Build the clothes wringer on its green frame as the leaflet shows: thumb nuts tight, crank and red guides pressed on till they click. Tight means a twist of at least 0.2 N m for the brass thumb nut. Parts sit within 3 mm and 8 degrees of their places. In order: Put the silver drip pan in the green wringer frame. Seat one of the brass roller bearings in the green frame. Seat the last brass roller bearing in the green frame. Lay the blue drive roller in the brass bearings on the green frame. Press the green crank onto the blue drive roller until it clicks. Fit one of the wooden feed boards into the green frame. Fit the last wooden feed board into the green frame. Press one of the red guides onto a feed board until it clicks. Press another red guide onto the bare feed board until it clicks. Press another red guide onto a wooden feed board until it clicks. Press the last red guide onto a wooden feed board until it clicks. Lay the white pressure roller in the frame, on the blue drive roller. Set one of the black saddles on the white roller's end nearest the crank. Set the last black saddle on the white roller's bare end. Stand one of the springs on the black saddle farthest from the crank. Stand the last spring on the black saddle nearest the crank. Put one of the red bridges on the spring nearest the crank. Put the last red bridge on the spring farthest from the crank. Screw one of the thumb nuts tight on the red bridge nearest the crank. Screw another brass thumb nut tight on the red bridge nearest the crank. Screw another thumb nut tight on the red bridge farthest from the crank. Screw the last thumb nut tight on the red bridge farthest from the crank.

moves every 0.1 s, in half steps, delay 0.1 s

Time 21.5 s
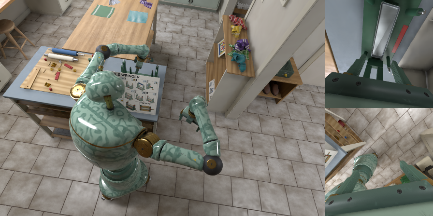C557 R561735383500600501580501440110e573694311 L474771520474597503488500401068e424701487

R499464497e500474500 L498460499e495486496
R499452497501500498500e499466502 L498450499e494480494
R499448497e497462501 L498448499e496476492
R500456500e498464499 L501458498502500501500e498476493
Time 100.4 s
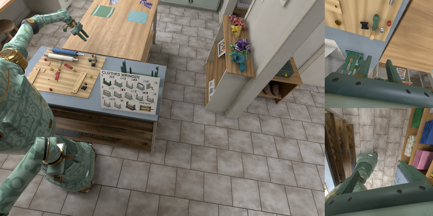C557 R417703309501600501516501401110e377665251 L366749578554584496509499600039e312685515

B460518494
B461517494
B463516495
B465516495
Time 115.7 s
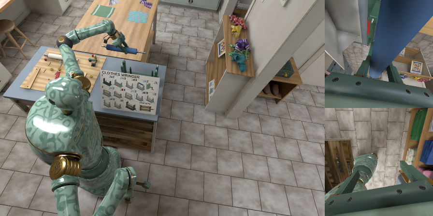C557 R486737293500600501511501401110e447705236 L461730525554584493512500599041e369696495

B526491500
B525492500
B523493500
B521493500
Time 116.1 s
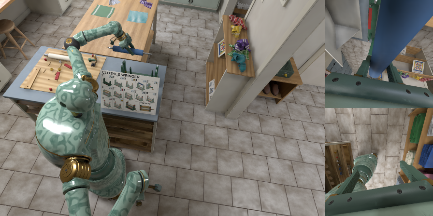C557 R496737291500600501511501401110e455705234 L471729523554584493512500599041e378696493

B519494500
B518494500
B516495500
B514495500
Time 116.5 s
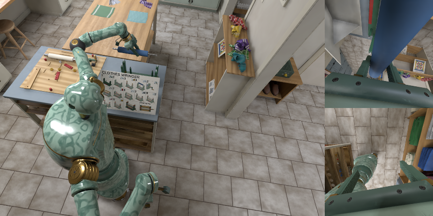C557 R505737289500600501511501401110e465705232 L480730521554584493512500599041e388696491

B512496500
B510497500
B509497500
B507498500
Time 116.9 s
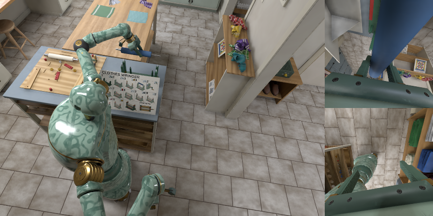C557 R510737288500600501511501401110e469705231 L485730520554584493512500599041e392696490

B505499500
hold
hold
hold
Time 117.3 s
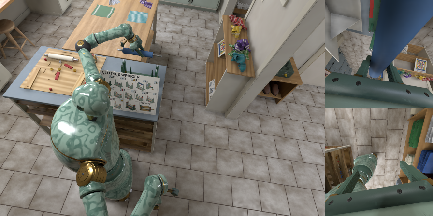C557 R512737288500600501511501401110e471705230 L487730520554584493512500599041e394696489

L503518496
L506542494
L510566492
L510576490
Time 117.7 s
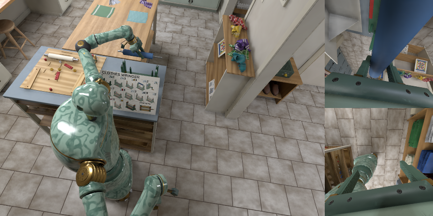C557 R512737288500600501511501401110e471705230 L488736519554584493512500599041e394698490

L509570491
L507554492e506516506
L503538494
L500524496
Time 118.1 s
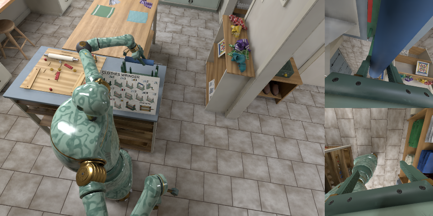C557 R512737288500600501511501401110e471705230 L490749518554584493512500599041e395701491

L497510499
L497500499
hold
hold
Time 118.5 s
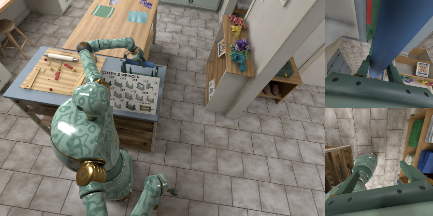C557 R512737288500600501511501401110e471705230 L490753518554584493512500599041e395701491

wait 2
L499516498499502503500
L502540499
L502562499499500503500
L499572498
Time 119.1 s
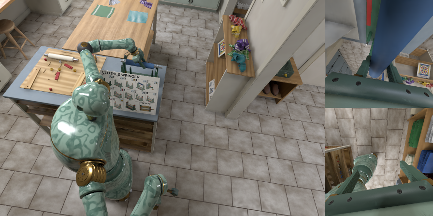C557 R512737288500600501511501401110e471705230 L491759518553584492513501599041e396703492

L496578497
L495576498
L496562500
L497546499e511518508
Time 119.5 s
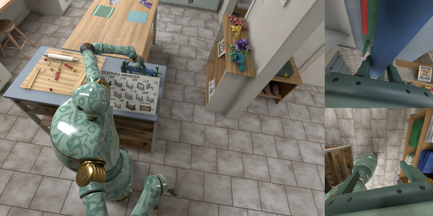C557 R512737288500600501511501401110e471705230 L491776518553584492513501599041e399706494

L497528499
L497516499
hold
hold
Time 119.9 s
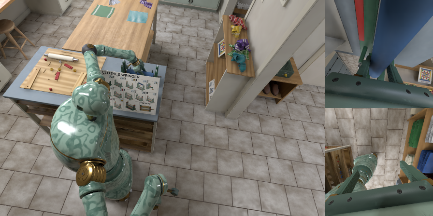C557 R512737288500600501511501401110e471705230 L491782518553585493513501599041e400707494

hold
hold
L498498501501498502500
L498502501502498504500
L500504500
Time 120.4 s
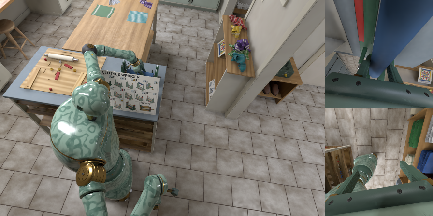C557 R512737288500600501511501401110e471705230 L491782518552585493512501599041e400707494

L500506500
L497508499
L497508499
L497508499
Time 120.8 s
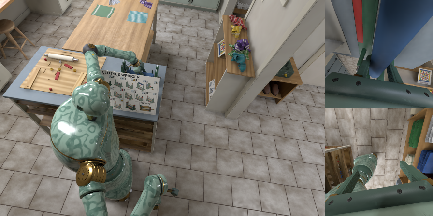C557 R512737288500600501511501401110e471705230 L491785518552585494512500599041e401708495

L497508499
L497508499
L497510499499500503500
L497512499
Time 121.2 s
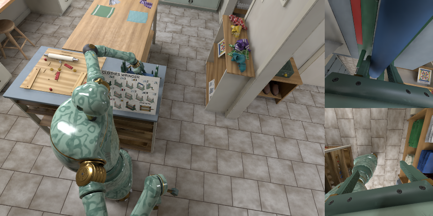C557 R512737288500600501511501401110e471705230 L491786518553585494511500599041e401708495

L500498500500500500500
hold
hold
hold
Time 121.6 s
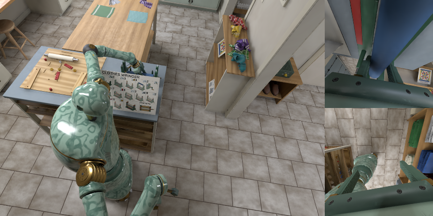C557 R512738288500600501511501401110e471705230 L491786518553584493512500599041e401708495

hold
L498500501
L498502501
L496502500
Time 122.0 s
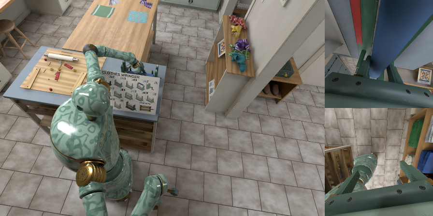C557 R512737288500600501511501401110e471705230 L491786518553584493512500599041e401708495

L493502499
L489502501
L489502501
L494500501
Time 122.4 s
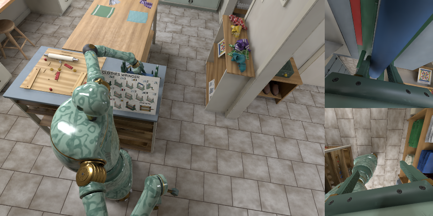C557 R512738288500600501511501401110e471705230 L490787518553585493512500599041e401708495

L500496500
L502496499
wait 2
L500500500501500497513
hold
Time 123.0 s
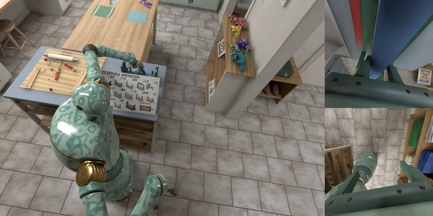C557 R512737288500600501511501401110e471705230 L490787518552585494512500599041e401708495

hold
L500498500
L500494500
L500472500
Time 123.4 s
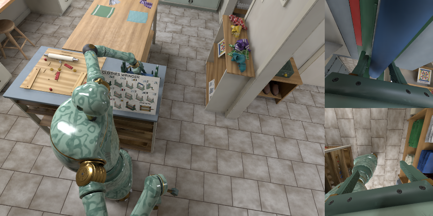C557 R512737288500600501511501401110e471705230 L490787518553584494512500599054e401708495

L499448498501502502500
L498430501507512505500
L499426503516526507500
L498434505525542512500e500498500
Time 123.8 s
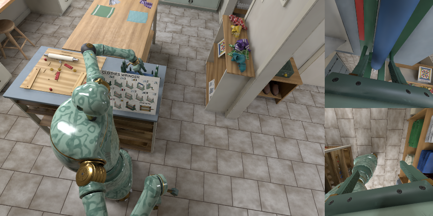C557 R512737288500600501511501401110e471705230 L490775518551586494518496598054e399704493

L499446510531554515500e513508507
L499452519532560517500
L498458526530562518500
L500462532528564517500
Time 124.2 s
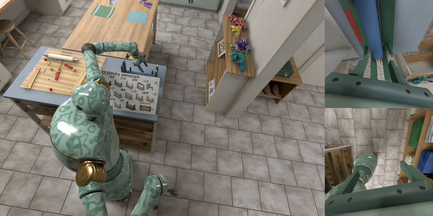C557 R512737288500600501511501401110e471704230 L489765520541591495550482585054e401705494

L501466538526564518500
L501472543524564519500
L503478546522564520500
L502482549520564519500
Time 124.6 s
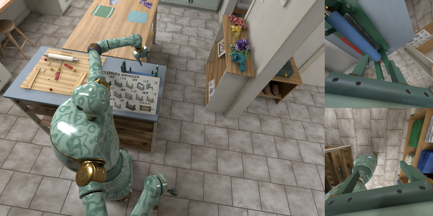C557 R512737288500600501511501401110e471705230 L489757529525597497588479542054e413709498

L503484551515566519500
L507482549513566520500
L511480544513566520500
L515472540511566519500
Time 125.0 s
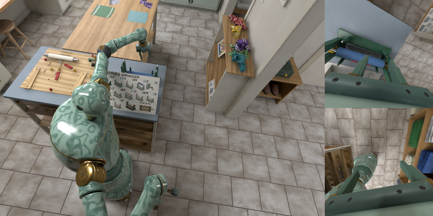C557 R512737288500600501511501401110e471705230 L490753538512599497599488500054e424714500

L520466532507568517500
L527462519503568505500
L533460507500568496500
L537458496499568489500
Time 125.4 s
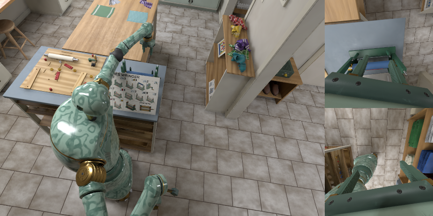C557 R512737288500600501511501401110e471705230 L494747545502600498587497451054e444716498

L538458486499570487500
L539462480499570487500e528472489
L542466477501568486500
L543470474502568483500
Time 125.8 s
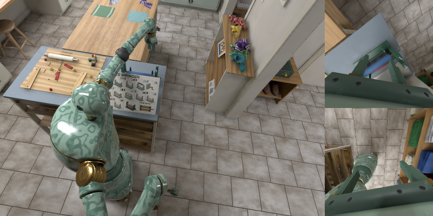C557 R512737288500600501511501401110e471705230 L502739542509599493551489415054e453712496

L543476470502568483500
L543482467504568482500e515494494
L544486464505568481500e503496496
L543492462507566480500e504504500
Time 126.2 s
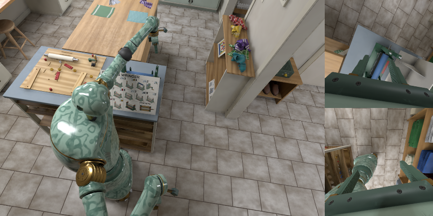C557 R512737288500600501511501401110e471705230 L512734536517598487502487401054e458709494

L541498463506564478500
L534506470505556481500
L525512479505546484500
L514514488505532488500
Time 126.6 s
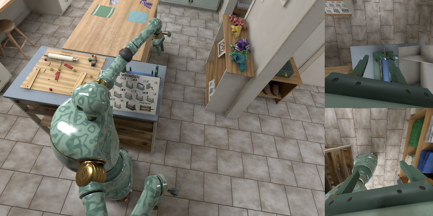C557 R512737288500600501511501401110e471704230 L520733529525595482456495411054e459711493

L505512493504520491500
hold
hold
L502498499500500500500
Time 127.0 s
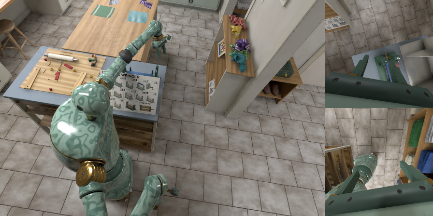C557 R512737288500600501511501401110e471704230 L522736527528594480441500419054e458714494

hold
B499500501
B493503509
B482508524
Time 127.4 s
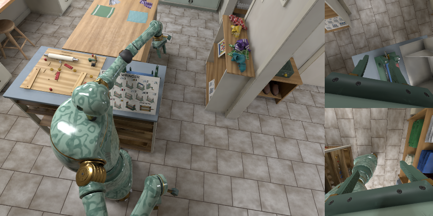C557 R512738288500600501512501401110e471704230 L522736527528594480441500419054e458714494

B471512539
B462515550
B457517557
B457517557
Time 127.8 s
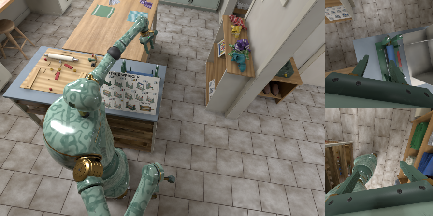C557 R507737302500600501522501402110e473704240 L493736540529594483450500414054e432714501

B462515551
B471512539
B482508524
B491505511
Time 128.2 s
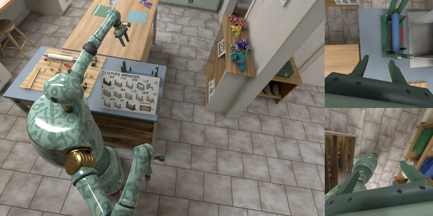C557 R497737320500600501537501407110e473704255 L446736554532594488464500407054e391714505

B491507513
B485512525
B476519539
B470523548
